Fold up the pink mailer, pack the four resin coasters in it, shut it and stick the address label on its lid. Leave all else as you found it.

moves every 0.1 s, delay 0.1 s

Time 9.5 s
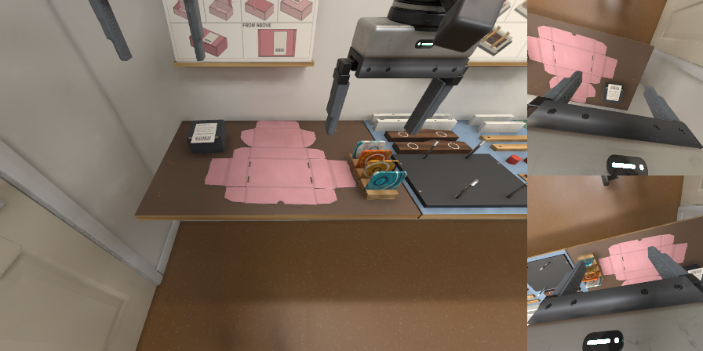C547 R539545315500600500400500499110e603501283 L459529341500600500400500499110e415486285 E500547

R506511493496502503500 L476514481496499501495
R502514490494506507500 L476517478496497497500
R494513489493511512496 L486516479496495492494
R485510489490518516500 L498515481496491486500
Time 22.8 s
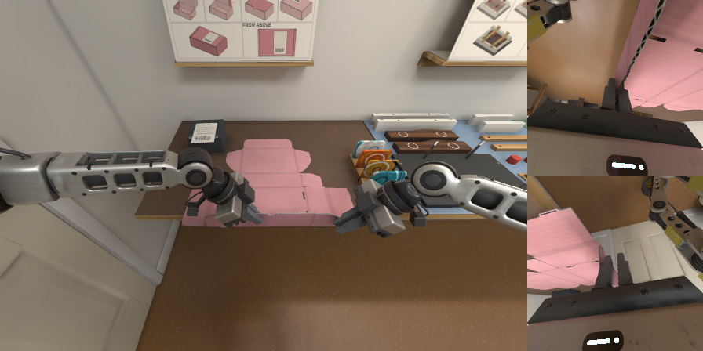C547 R544613313443582499502500400018e623556258 L497613317553585501498500600003e402551292 E500547

R493501514500500500514
R490500509
R487500508500500500510
R483500507
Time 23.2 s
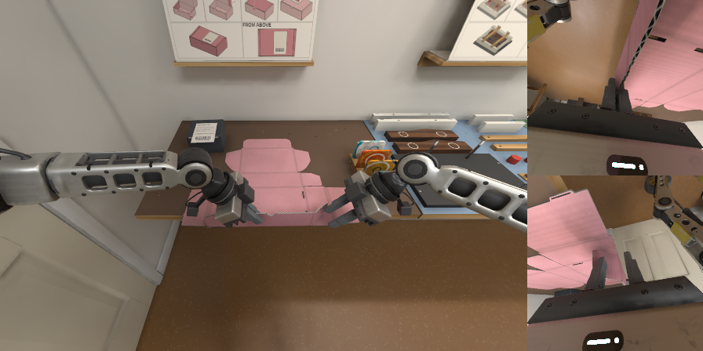C547 R540614319442582499502500400042e619560264 L497613317553585501498500600003e402551292 E500547

R480500506500500500507e491504513
R479500505
R480500504500500500493
R480501500
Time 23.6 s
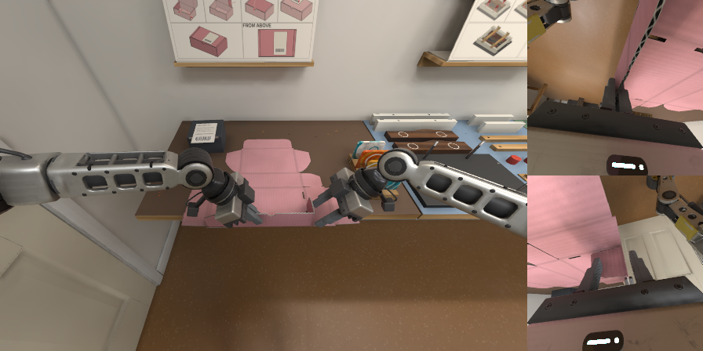C547 R532614321443582499502500400049e614562270 L497613316553585501498500600003e402551292 E500547

R481500496501500500482
R484500494
R487500493500500501492
R491500494
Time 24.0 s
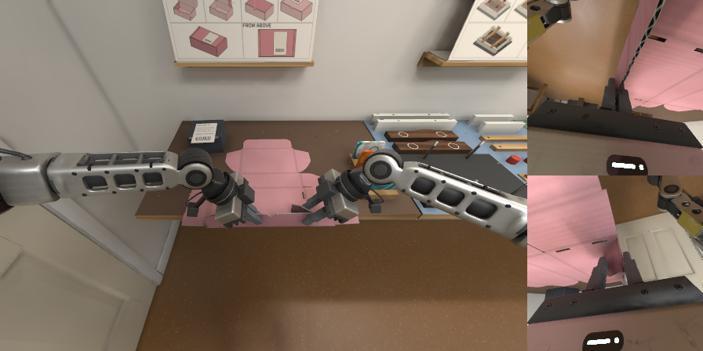C547 R525614320443582499502500400022e611565273 L497613317553585501498500600003e402551292 E500547

R494500495500500500500
R497500497
R497500498500500500505
R487500500500500498500
